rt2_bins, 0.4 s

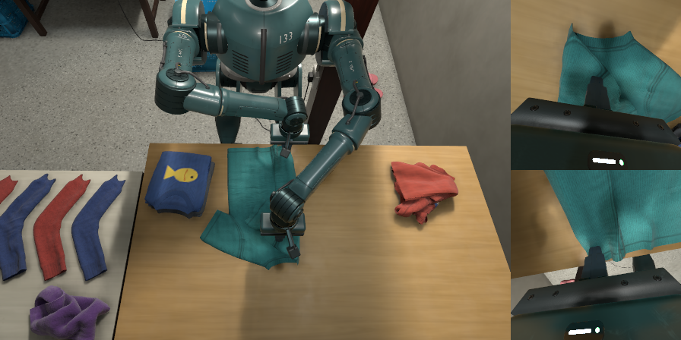R 328 80 18, -1 0 -100, 0 -100 0, 0. L 609 47 17, 11 0 -99, -1 -100 0, 0. Base. Camera 804 -35 859, -43 2 -90, 1 100 2

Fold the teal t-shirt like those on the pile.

0 127 141 128 128 128 128 255 130 133 128 128 128 128 255 128 128 128
